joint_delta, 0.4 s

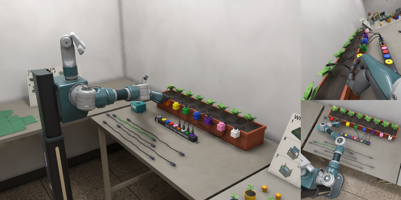R joints 83 -2 -105 64 -157 100 5, 720 35 124, 91 -1 -42, 0 -100 3, 0, tips 19 37 104, 18 59 107, 6 45 63, -10 43 56, -22 42 51. Torso joints 627. Base. Camera -433 -1510 836, 51 78 -35, 83 -56 -4

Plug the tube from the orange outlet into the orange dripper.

R500499499501499501504502t500498501i500501500m500500500r500500500l500500500 B500500500
